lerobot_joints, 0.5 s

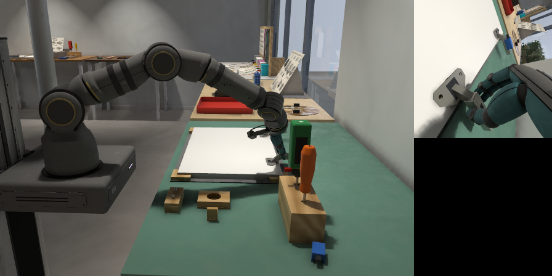R joints -13 59 1 61 -130 -42 65, 631 230 48, 35 1 -94, 3 100 2, 20, tips 14 22 104, 21 55 106, 6 55 106. Torso joints 573. Base. Camera 459 -832 435, -6 95 -30, 100 6 -1
{"j1.pos": -12.5, "j2.pos": 58.8, "j3.pos": 1.2, "j4.pos": 61.0, "j5.pos": -129.7, "j6.pos": -42.1, "j7.pos": 64.5, "grip.pos": 25, "thumb_x.pos": 13.9, "thumb_y.pos": 22.5, "thumb_z.pos": 104.4, "index_x.pos": 20.8, "index_y.pos": 54.9, "index_z.pos": 105.6, "middle_x.pos": 6.4, "middle_y.pos": 55.4, "middle_z.pos": 105.6, "t1.pos": 573.3, "forward.pos": 0.0, "left.pos": 0.0, "turn_left.pos": 0.0}

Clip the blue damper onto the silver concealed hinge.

{"j1.pos": -9.8, "j2.pos": 49.5, "j3.pos": 0.4, "j4.pos": 70.3, "j5.pos": -127.4, "j6.pos": -43.3, "j7.pos": 65.4, "grip.pos": 52, "thumb_x.pos": 12.9, "thumb_y.pos": 11.5, "thumb_z.pos": 104.4, "index_x.pos": 19.8, "index_y.pos": 66.3, "index_z.pos": 105.7, "middle_x.pos": 5.4, "middle_y.pos": 66.4, "middle_z.pos": 105.5, "t1.pos": 573.2, "forward.pos": 0.1, "left.pos": 0.0, "turn_left.pos": 0.0}
